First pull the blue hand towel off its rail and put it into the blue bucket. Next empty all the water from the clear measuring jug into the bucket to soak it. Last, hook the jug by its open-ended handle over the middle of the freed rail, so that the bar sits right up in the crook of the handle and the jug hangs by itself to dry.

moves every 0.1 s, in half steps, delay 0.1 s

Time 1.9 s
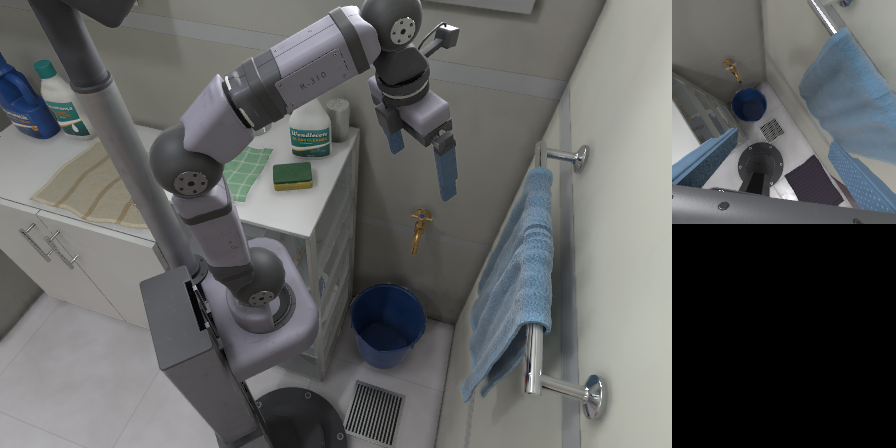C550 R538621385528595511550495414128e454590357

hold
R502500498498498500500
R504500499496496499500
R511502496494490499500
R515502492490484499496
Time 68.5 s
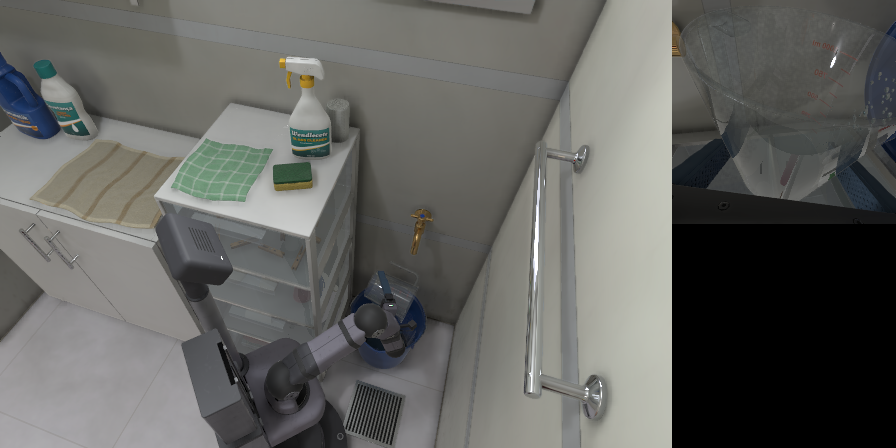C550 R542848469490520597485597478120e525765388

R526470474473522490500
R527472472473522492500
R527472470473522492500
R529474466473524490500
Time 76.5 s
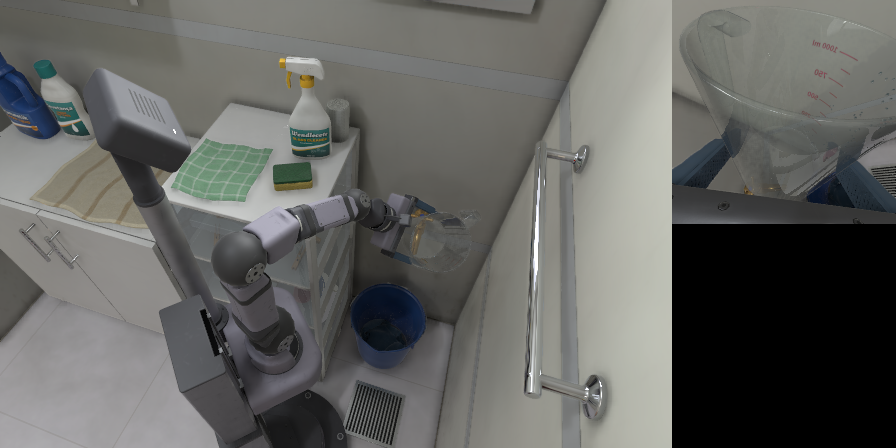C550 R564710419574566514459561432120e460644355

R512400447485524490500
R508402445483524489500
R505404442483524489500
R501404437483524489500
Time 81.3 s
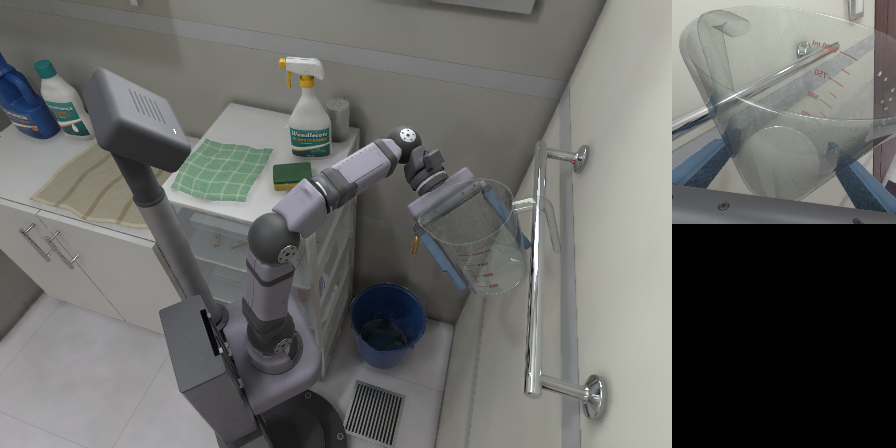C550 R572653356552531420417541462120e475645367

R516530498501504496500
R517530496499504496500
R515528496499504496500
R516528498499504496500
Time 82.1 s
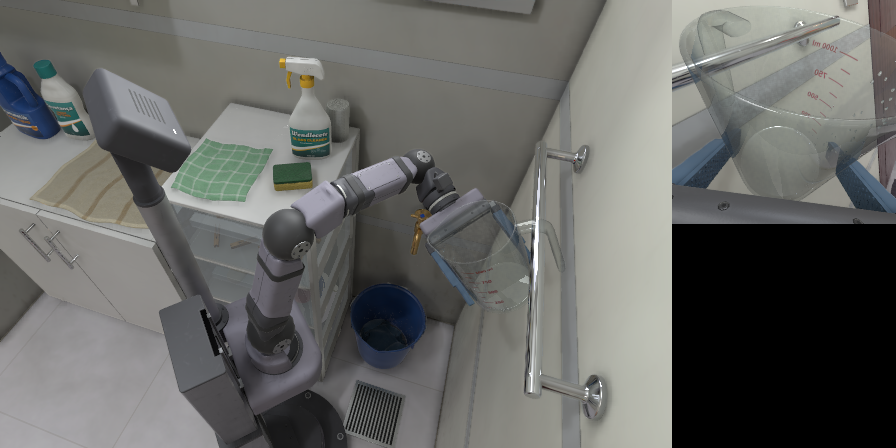C550 R579665355549527417418545466120e481646371

R510516498499502494500
R509510497499502496500
R504508499499500496500
R502506500498500498500
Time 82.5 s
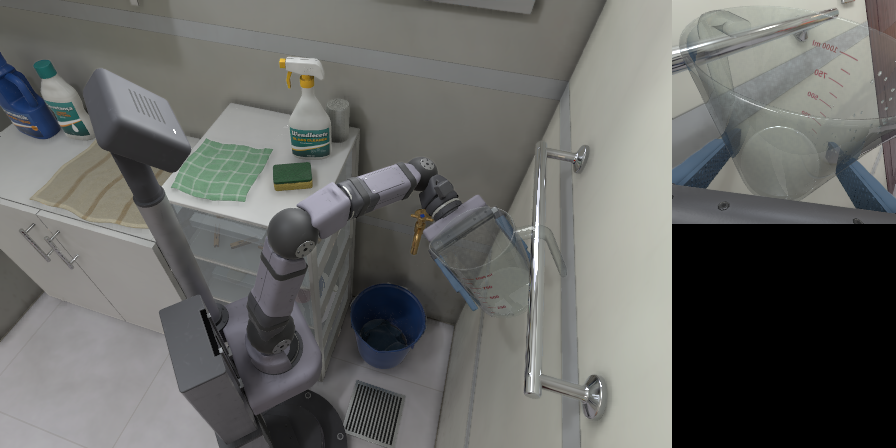C550 R581668354549524416419548467120e483647372

R502504500
hold
hold
hold
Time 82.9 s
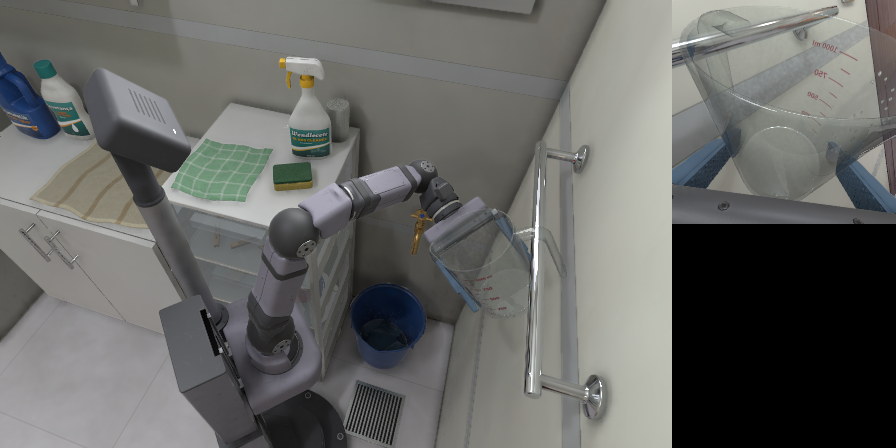C550 R581669354549523416419549466120e483647372

hold
hold
hold
hold
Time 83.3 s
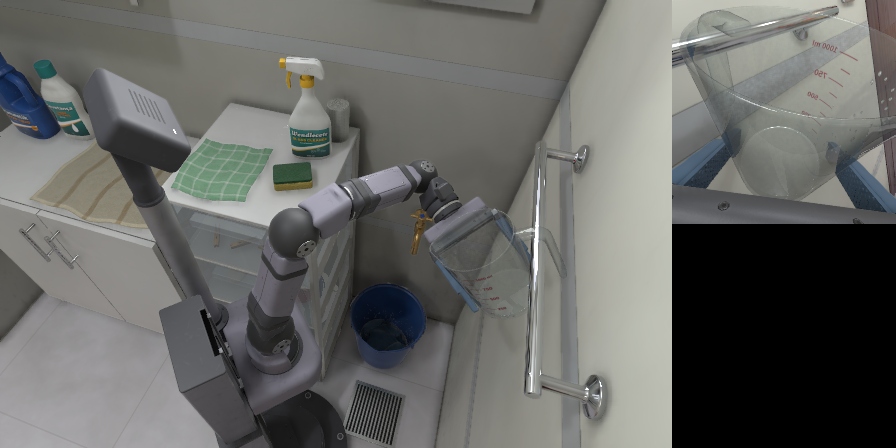C550 R581669354549523416419549466120e483647372

hold
hold
hold
hold
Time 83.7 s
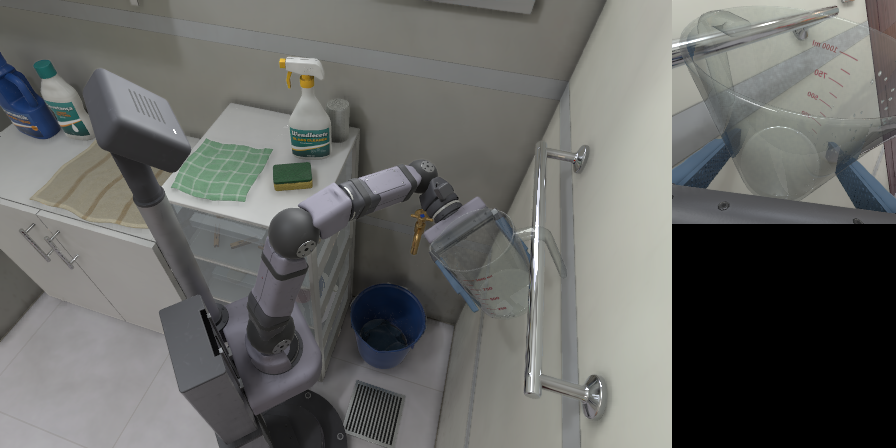C550 R581669354549523416419549466120e483647372

hold
hold
hold
R500500500500500498510
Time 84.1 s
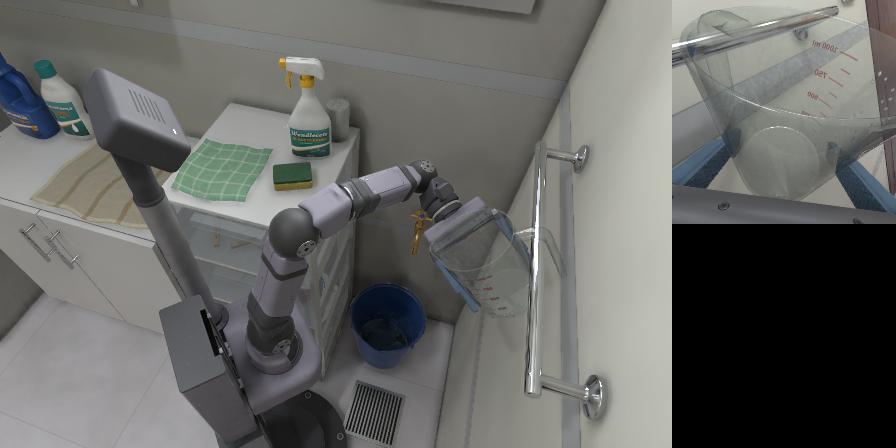C550 R581669354549523416419549466120e483647372

hold
hold
hold
hold
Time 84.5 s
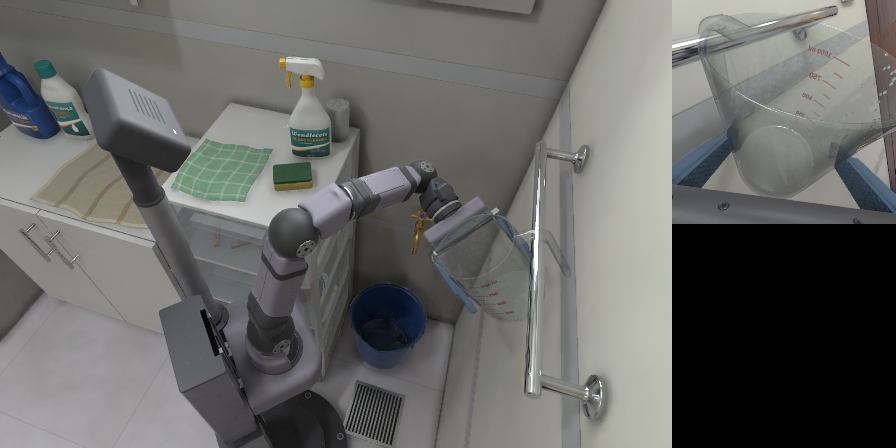C550 R581669354549523416420549466128e483647372

R497498504
R495498507
R492496513
R489494519
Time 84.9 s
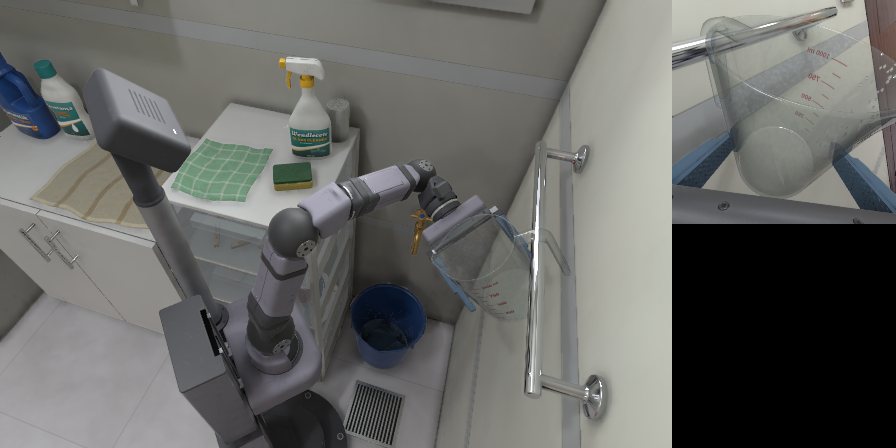C550 R580669356549523416420549466128e483647372

R484492526
R481492534
R478490539500498500500
R477488543500496500500
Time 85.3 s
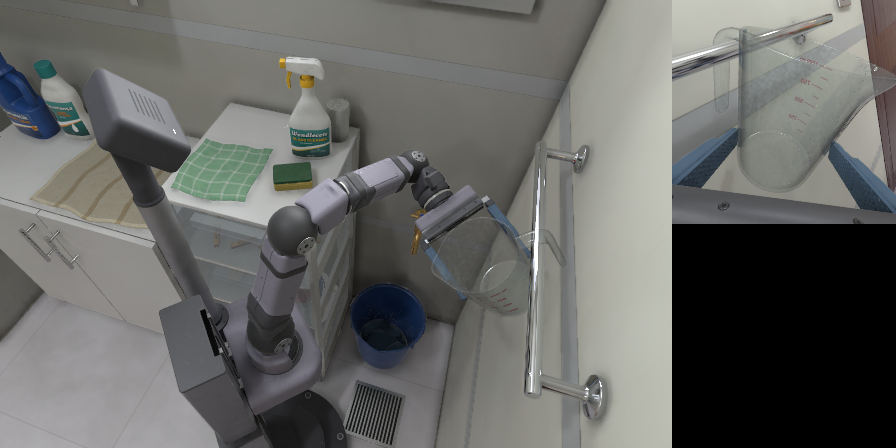C550 R577667361549523416420549466128e482647374

R473486548500492500500
R467486556500488500500
R463486561500484500500
R463486561500482500500
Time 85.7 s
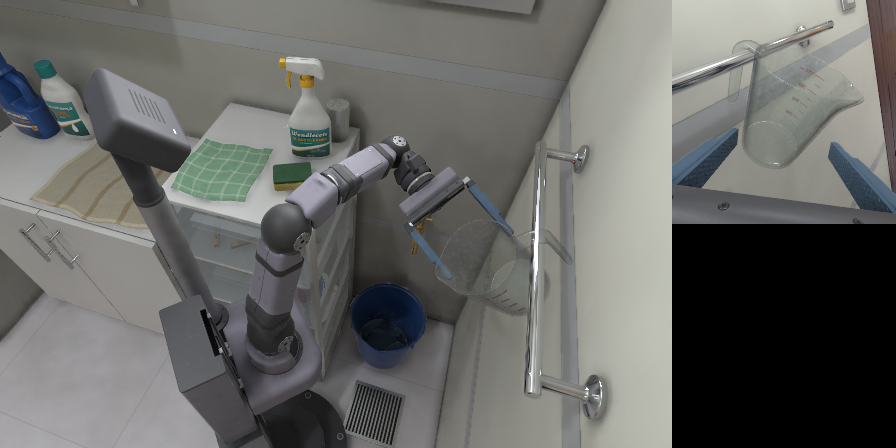C550 R571664373555523420422549460128e479647375

R468486554500484500500
R473488544500488500500
R483492532500490500500
R489496521
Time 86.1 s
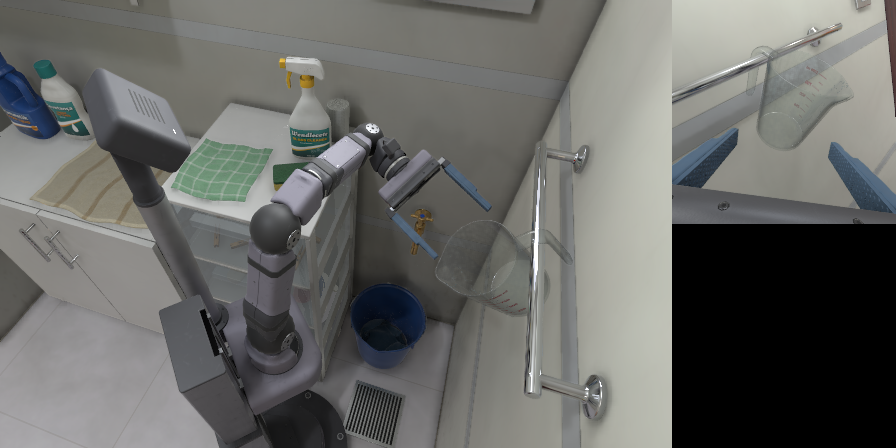C550 R564661384564523427428549452128e475646374

R495498509500498500500
hold
hold
hold
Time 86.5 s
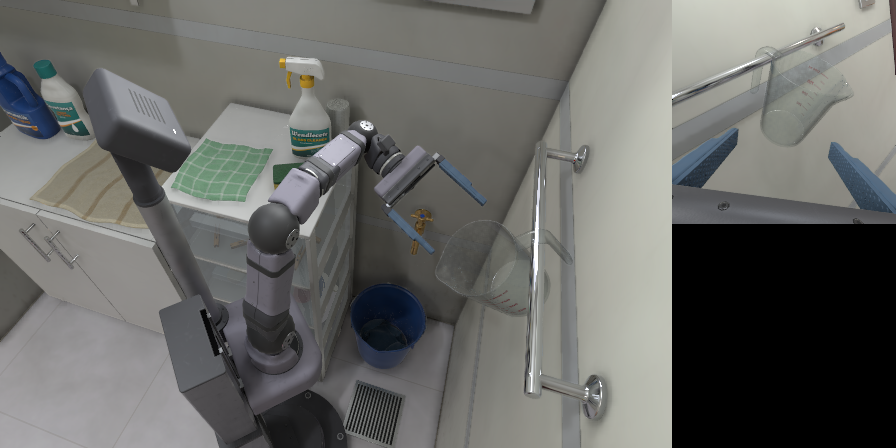C550 R563661386565523428428549451128e474646374

hold
hold
hold
hold
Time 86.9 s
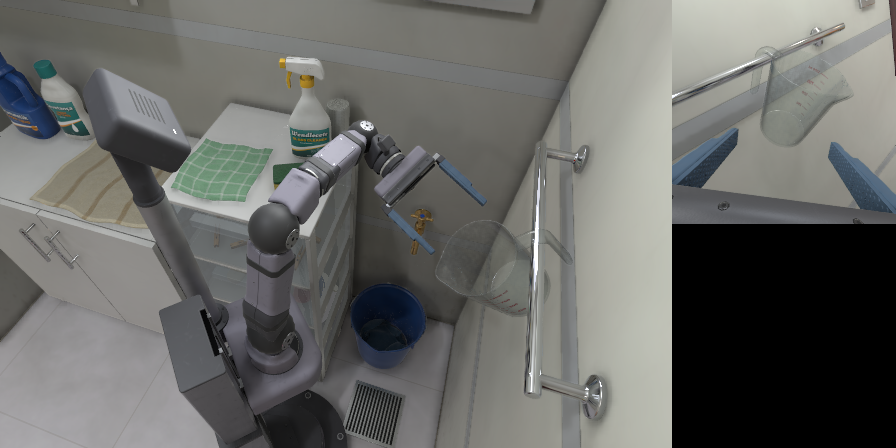C550 R563661386565523428428549451128e474646374

hold
hold
hold
hold
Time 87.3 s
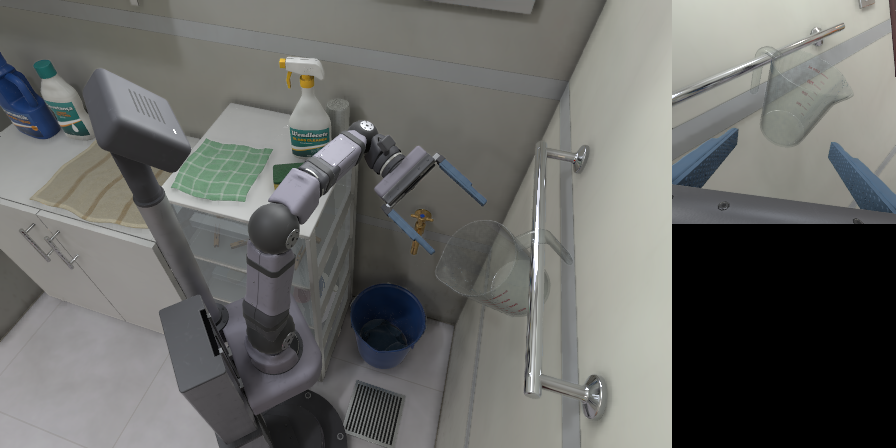C550 R563661386565523428428549451128e474646374

hold
hold
hold
hold
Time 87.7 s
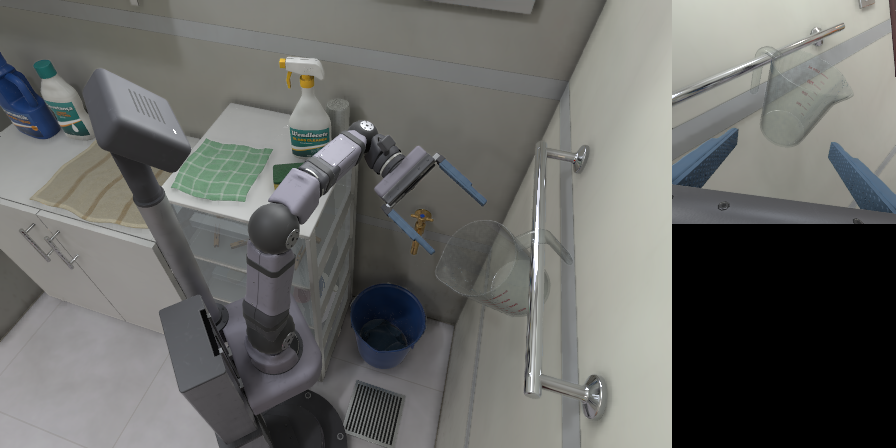C550 R563661386565523428428549451128e474646374

hold
hold
hold
hold
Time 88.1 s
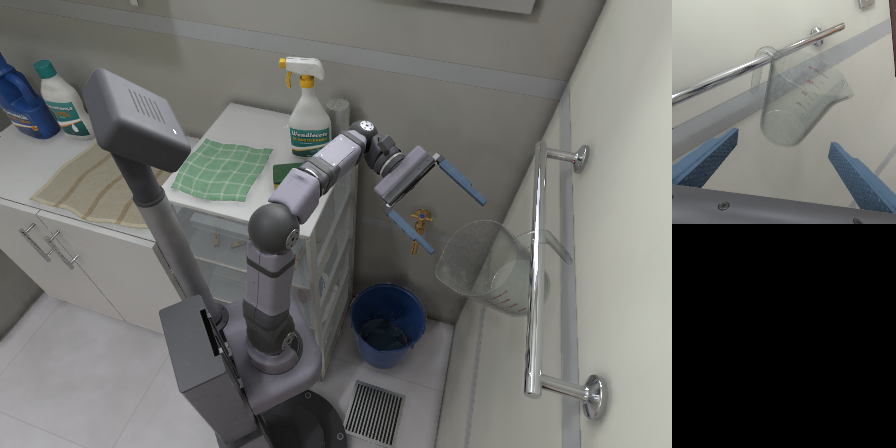C550 R563661386565523428428549451128e474646374

hold
hold
hold
hold
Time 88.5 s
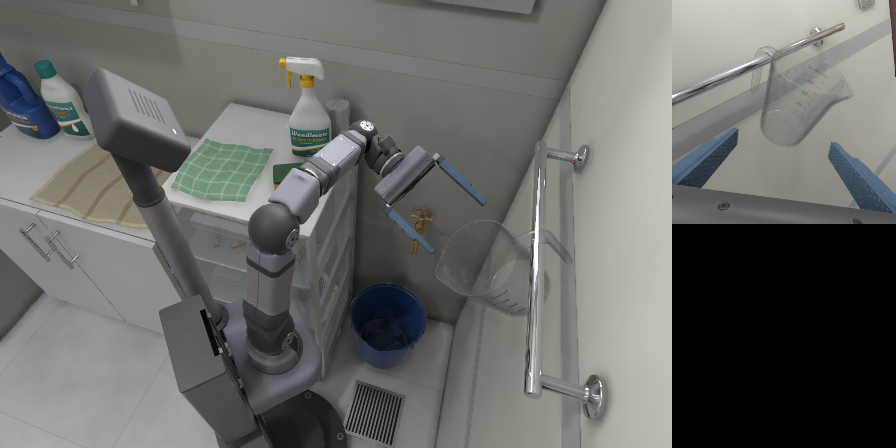C550 R563661386565523428428549451128e474646374

hold
hold
hold
hold
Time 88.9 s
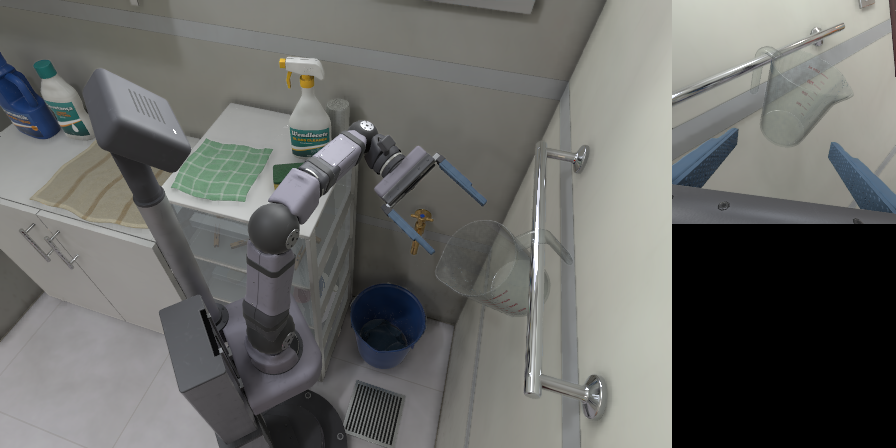C550 R563661386565523428428549451128e474646374

done
